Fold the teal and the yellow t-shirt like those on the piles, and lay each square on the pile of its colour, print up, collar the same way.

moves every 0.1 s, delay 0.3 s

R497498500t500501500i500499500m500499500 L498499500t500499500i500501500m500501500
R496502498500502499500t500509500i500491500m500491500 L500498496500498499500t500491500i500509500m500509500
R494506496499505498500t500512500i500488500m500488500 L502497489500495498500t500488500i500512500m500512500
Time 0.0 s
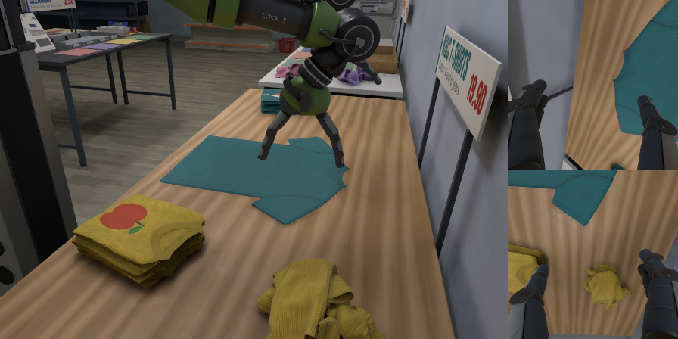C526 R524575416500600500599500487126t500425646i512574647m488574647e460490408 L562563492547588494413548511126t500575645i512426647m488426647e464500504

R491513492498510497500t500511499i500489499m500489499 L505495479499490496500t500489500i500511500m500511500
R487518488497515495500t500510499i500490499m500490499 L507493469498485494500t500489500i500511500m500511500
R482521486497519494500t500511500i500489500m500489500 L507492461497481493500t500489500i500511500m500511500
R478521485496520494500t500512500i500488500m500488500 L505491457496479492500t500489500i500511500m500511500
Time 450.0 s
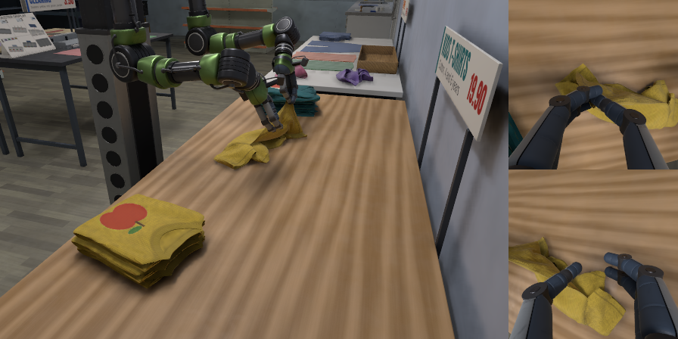C526 R516589508548585520498524403032t500475645i512524647m488524647e414551522 L530590569521595478452491412000t500504644i512504644m488494646e447551628

R507499519499500502500 L489499534500498497500
R508499519 L488503534501498497500
R508499521499500502500 L488505533501498497500
R509499521 L487509533501497498500
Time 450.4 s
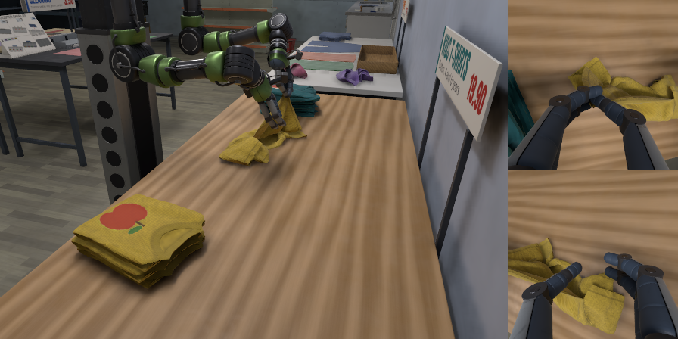C526 R519589514547586520498523403032t500475645i512524647m488524647e414551522 L527588580525594478454491412000t500504644i512504644m488494646e439551630

R508500521499500502500 L486511531501497498500
R507500519 L488511526
R505500516 L490508520501498498500
R503499510 L494505512501499499500
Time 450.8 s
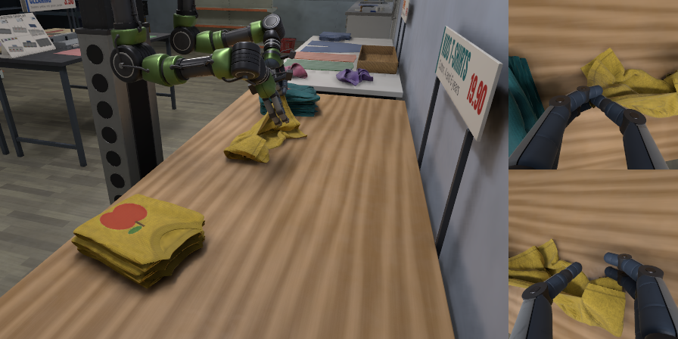C526 R522589521545587519497522402032t500475645i512524647m488524647e415551522 L523591591528594479457493410000t500504644i512504644m488494646e430550631

L496502506
L498501502
hold
hold
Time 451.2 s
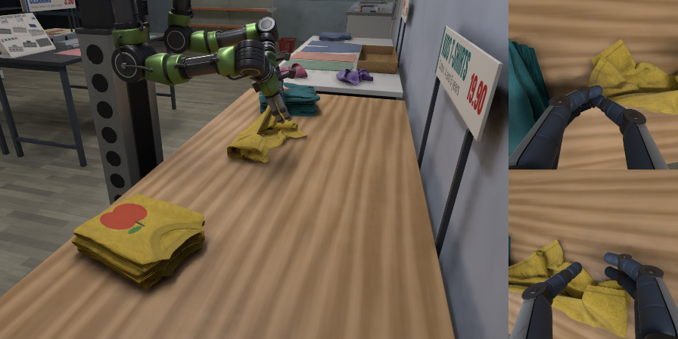C526 R523589525544588518497522402032t500475645i512524647m488524647e416551522 L521593596530593480458494410000t500504644i512504644m488494646e426550631

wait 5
R502502505499499501500
R505505511498498502500
R510509519497497503500
R514512525496497504500
R517514529495496504500
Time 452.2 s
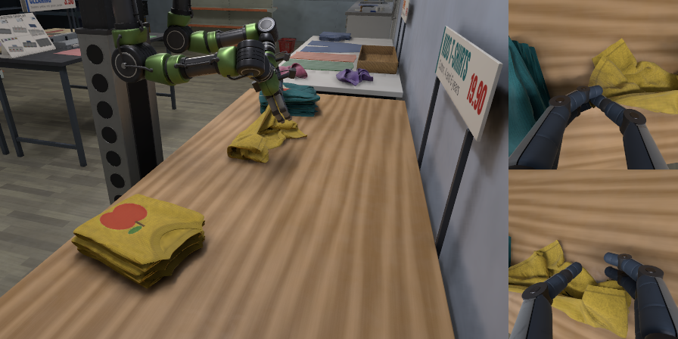C526 R523590526544588518498522402032t500475645i512524647m488524647e417551522 L521593596530594481458495410000t500504644i512504644m488494646e426550631

R517515531494496504500
R517515531494496504500
R516516532495496505500
R517515531495495505500
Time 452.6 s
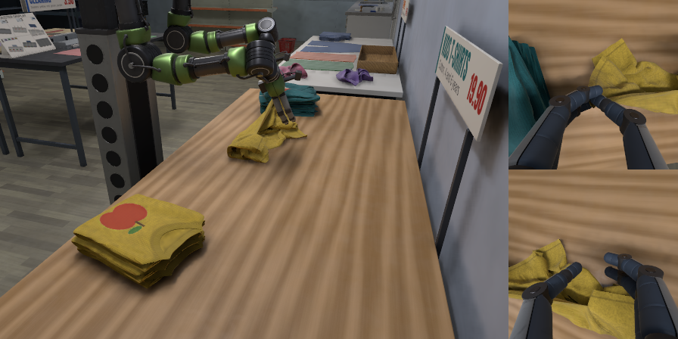C526 R528594533539591516501517401032t500475645i512524647m488524647e422551522 L521593596530594481458495409000t500504644i512504644m488494646e426550631

R516515531495495505500
R517515531495495504500
R516515531495496504500
R514513527495496503500
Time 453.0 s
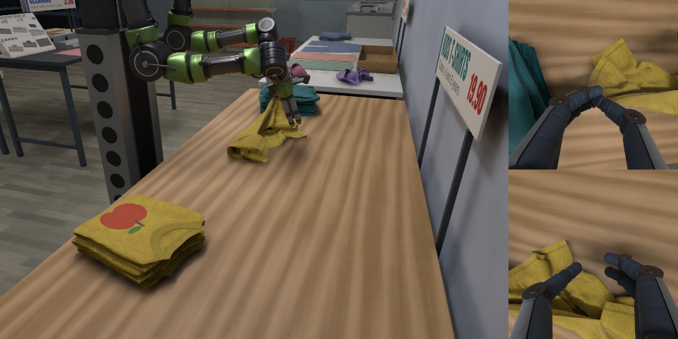C526 R534599544533594511505510401032t500475645i512524647m488524647e431550523 L521593596530594481458495409000t500504644i512504644m488494646e426550631

R510510521496497503500
R506505513
R502502506
hold
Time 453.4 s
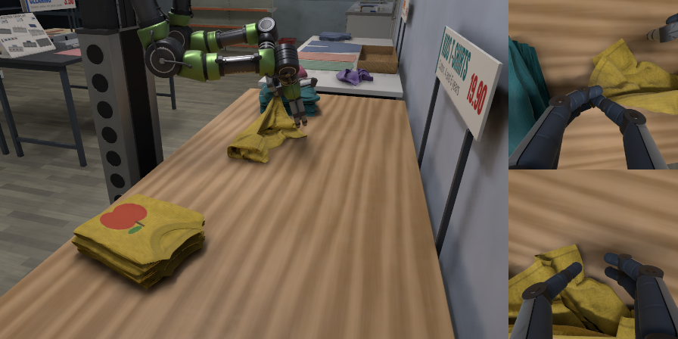C526 R539604553528596507509505401032t500475645i512524647m488524647e439547526 L521593596530594481458495409000t500504644i512504644m488494646e426550631

hold
hold
hold
hold
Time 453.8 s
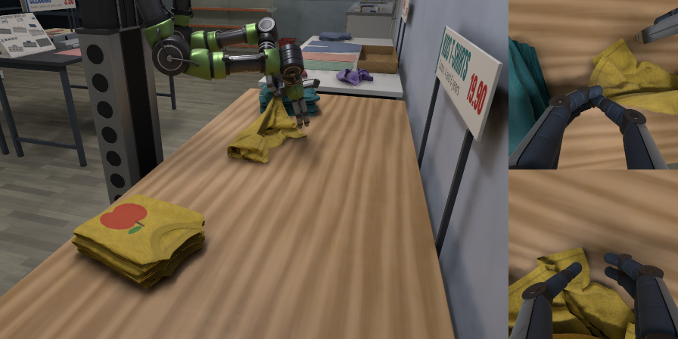C526 R540605555527596506510504401032t500475645i512524647m488524647e441547526 L521593596530594481458495410000t500504644i512504644m488494646e426550631

R499499499
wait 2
R499502502500498502500
R499505505500496504500
R500509509499492508500
R499512512499490511500
R500513513499488512500
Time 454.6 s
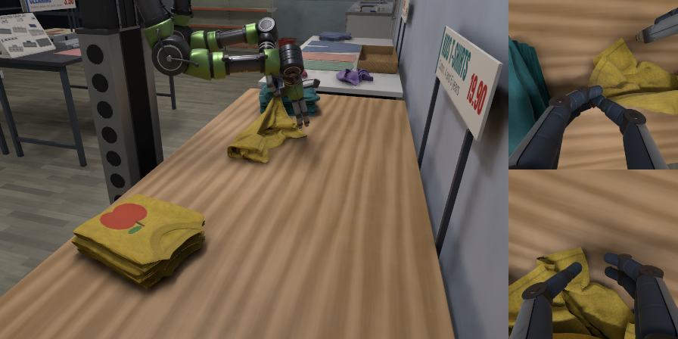C526 R540606555526596506511504401032t500475645i512524647m488524647e442546526 L521593596530594481458495410000t500504644i512504644m488494646e426550631

R500513513499488513500
R500513513498487513500
R499514513498487513500
R499518512499489511500
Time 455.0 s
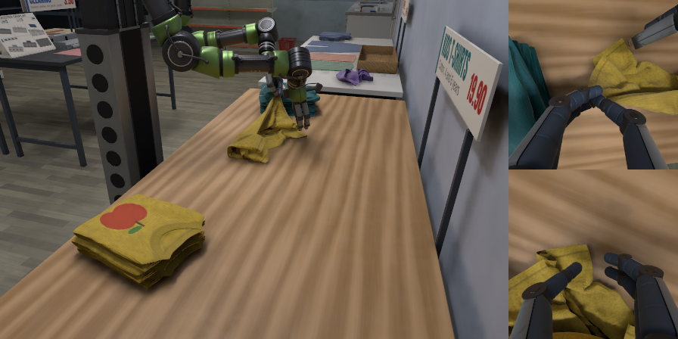C526 R540610559514599508522504402032t500475645i512524647m488524647e452542528 L521593596530594481458495409000t500504644i512504644m488494646e426550631

R499520509499492508500
R499519504500496504500
R498515500500499501500
R498509498500501499500
